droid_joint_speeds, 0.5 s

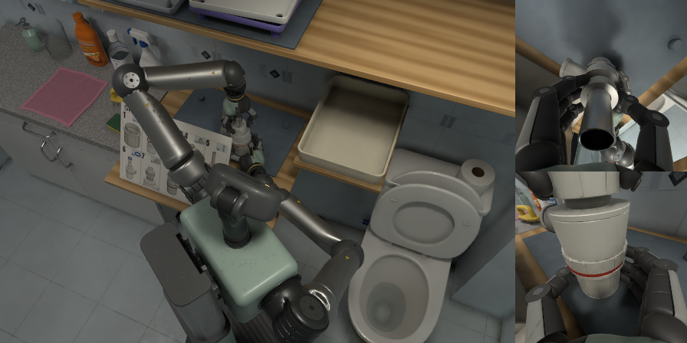R joints 56 -13 -95 94 3 -36 147, 332 446 47, 26 94 -22, 96 -27 2, 61, tips 0 -45 145, 23 37 147, 0 34 146, -23 34 146. L joints 16 134 -9 128 -69 38 -81, 330 453 152, 1 0 -100, 89 -45 1, 47, tips 0 31 144, 23 -25 146, 0 -34 147, -23 -25 146. Torso joints 594. Base. Camera -128 -430 1339, 28 48 -83, 83 -56 -4

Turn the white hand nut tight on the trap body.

[0.00, 0.00, 0.00, 0.00, 0.00, 0.00, 0.00, 0.47, 0.000, -0.070, 0.010, 0.000, 0.045, 0.007, 0.000, 0.040, 0.006, 0.000, 0.037, 0.006, -0.01, 0.01, 0.01, -0.01, 0.00, 0.02, -0.01, 0.58, 0.000, 0.041, 0.010, 0.000, -0.018, 0.003, 0.000, -0.039, 0.006, 0.000, -0.023, 0.004, 0.000, 0.000, 0.000, 0.000]
